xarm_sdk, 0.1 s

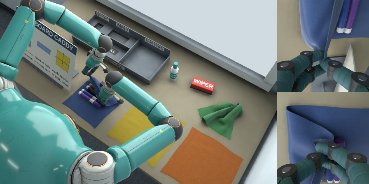R 412 55 42, -1 31 -95, -100 -1 1, 0, tips 0 1 144, 12 -2 145, -12 1 145. L 454 189 94, -20 34 -92, -98 0 21, 0, tips 0 4 145, 12 -5 148, -12 -1 146. Base. Camera -84 -482 1264, 43 30 -85, 61 -79 3
right.set_servo_cartesian([411.8, 55.3, 41.8, 179.7, 17.8, -89.3])
right.set_gripper_position(0)
right.move_thumb(0.0, 1.1, 143.7)
right.move_index(11.5, -2.2, 145.2)
right.move_middle(-11.5, 1.0, 145.4)
left.set_servo_cartesian([453.6, 188.7, 94.2, 167.0, 19.5, -94.2])
left.set_gripper_position(0)
left.move_thumb(0.0, 3.9, 145.4)
left.move_index(11.5, -5.4, 147.7)
left.move_middle(-11.5, -1.3, 146.2)
base.move(0.0, 0.0, 0.0)

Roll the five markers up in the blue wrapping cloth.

right.set_servo_cartesian([411.5, 51.8, 45.8, 179.6, 18.5, -89.3])
right.set_gripper_position(53)
right.move_thumb(0.0, -16.9, 144.7)
right.move_index(11.5, 15.8, 146.2)
right.move_middle(-11.5, 21.0, 146.4)
left.set_servo_cartesian([453.5, 188.7, 94.3, 167.0, 19.5, -94.2])
left.move_thumb(0.0, -22.3, 128.6)
left.move_index(11.5, 18.0, 134.8)
left.move_middle(-11.5, 18.3, 135.1)
base.move(0.2, -0.1, 0.0)
